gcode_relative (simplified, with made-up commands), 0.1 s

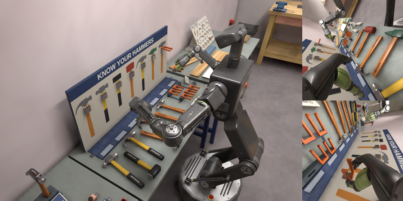R 509 -308 205, 66 0 -75, 0 100 0, 40, tips 15 19 124, 24 75 125, 7 75 125, -10 42 56, -22 41 51. L 428 310 204, 34 -6 -94, 17 98 0, 96, tips 15 12 123, 21 -106 124, 4 -106 125, -13 -107 122, -28 -104 102. Base. Camera -203 1193 1186, 42 -66 -62, -85 -53 -2

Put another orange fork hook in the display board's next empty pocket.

T1 G91 G1 X7.0 Y10.3 Z21.0 A-0.1 B0.6 C0.0 S25.3
